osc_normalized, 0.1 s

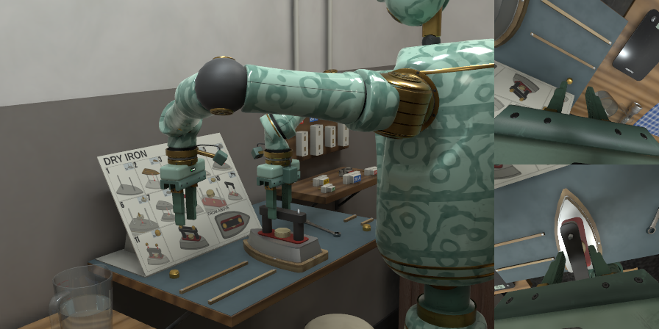R 390 48 115, 1 -1 -100, -19 -98 1, 44. L 496 282 152, 0 0 -100, -7 100 0, 36. Base. Camera -249 1285 525, 49 -84 -21, -87 -50 -3

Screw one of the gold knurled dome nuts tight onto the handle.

[0.000, -0.019, 0.063, 0.000, 0.000, 0.028, 0.19, 0.037, -0.012, -0.075, 0.000, 0.000, 0.042, 0.35, 0.000, 0.000, 0.000]
